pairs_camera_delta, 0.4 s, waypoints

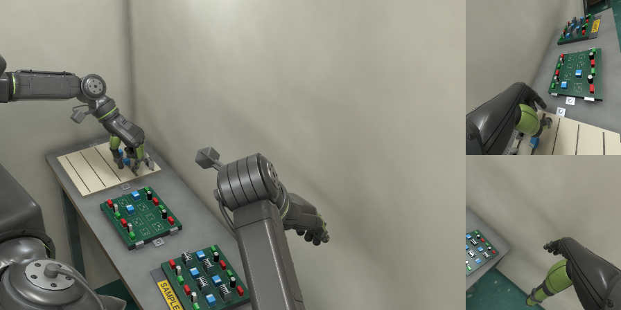R 74 148 873, -6 80 59, 73 -37 57, 96, tips 15 -12 123, 21 106 124, 4 106 125, -13 107 122, -28 104 102. L -275 29 1434, -9 85 52, -96 -20 17, 10, tips 15 -29 124, 15 -65 125, 6 -44 73, -10 -41 65, -21 -39 59. Base. Camera 940, 6 -80 -59

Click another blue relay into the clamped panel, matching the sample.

R: position x=+1 y=+1 z=+0 | L: position x=-31 y=-47 z=+62 rotation rx=+5.9 ry=-30.3 rz=-21.9 grip=+1 thumb thumb_x=+0 thumb_y=+1 thumb_z=+0 index index_x=+0 index_y=-1 index_z=+0 middle middle_x=+0 middle_y=+0 middle_z=+1 ring ring_x=+0 ring_y=+0 ring_z=+0 little little_x=+1 little_y=+0 little_z=-1 | base forward=+0 left=+0 turn_left=+0.0
